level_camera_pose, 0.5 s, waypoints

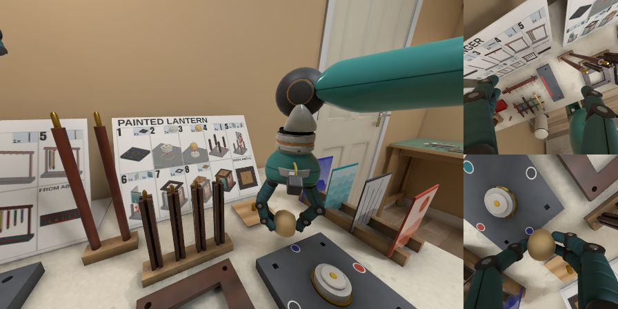R 105 214 253, 0 100 0, -97 0 25, 33, tips 0 -26 145, 12 25 146, -12 24 146. L -394 -84 246, 0 100 -1, 100 0 -7, 126, tips 0 75 145, 12 -74 147, -12 -74 147. Base. Camera 292, 0 29 96, 100 0 0
R526554313500600500403500525033t500500500i500500500m500500500 L401479312500600499600500493126t500500500i500500500m500500500 B500500500

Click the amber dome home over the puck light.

R539551295500600500420500560018t500530488i500477493m500474491 L402479311500600499600500493126
